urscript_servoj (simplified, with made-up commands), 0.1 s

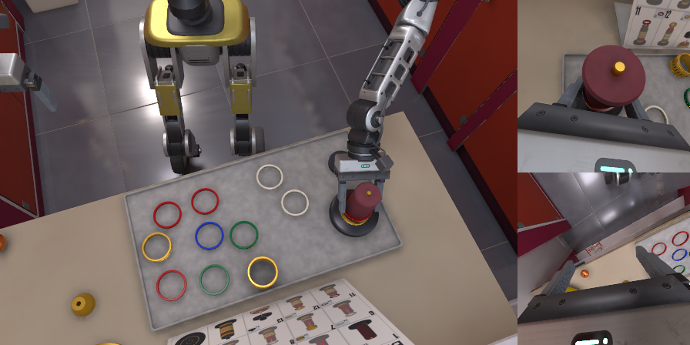R joints -14 131 21 116 -53 75 -146, 361 -299 1091, 0 0 -100, 0 100 0, 110. L joints 79 76 -104 106 38 -35 -119, 521 385 890, 71 1 -70, 2 -100 0, 67. Torso joints 417. Base. Camera 794 137 1738, -39 2 -92, 4 100 1
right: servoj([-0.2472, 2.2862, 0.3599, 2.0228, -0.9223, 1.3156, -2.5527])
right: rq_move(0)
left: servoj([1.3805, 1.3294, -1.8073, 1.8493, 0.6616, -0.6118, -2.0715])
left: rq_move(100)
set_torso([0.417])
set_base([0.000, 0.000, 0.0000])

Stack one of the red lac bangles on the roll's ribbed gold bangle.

left: servoj([1.3400, 1.3096, -1.8086, 1.8239, 0.6042, -0.5877, -2.0203])
left: rq_move(111)
set_base([0.000, 0.000, 0.0001])
